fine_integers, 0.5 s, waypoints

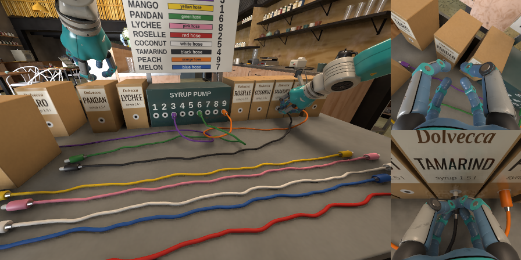R 563 -574 63, 73 -13 -67, -59 -61 -53, 6, tips 0 -3 120, 6 0 121, 0 16 122, -16 0 122. L 629 75 219, 73 17 -66, 67 -38 64, 25, tips 0 19 123, 19 0 123, 0 -19 123, -20 0 124. Base. Head -20 27. Camera 162 -32 249, 83 -31 -46, -35 -94 0
56274,-57381,6250,-23633,12385,-11332,592,0,-295,11961,583,0,12137,0,1637,12155,-1646,0,12172,62895,7486,21936,21163,15246,10867,2532,0,1926,12294,1938,0,12316,0,-1946,12346,-1957,0,12355,0,0,0,-3555,4783

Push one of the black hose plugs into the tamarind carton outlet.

57178,-57551,6366,-23637,12389,-11350,0,0,2011,9958,-2919,0,8436,-100,-2062,8954,2056,0,8970,62910,7489,21924,21164,15208,10870,2508,0,1888,12306,1939,0,12329,0,-1966,12372,-1947,0,12357,1,3,-8,-3552,4784
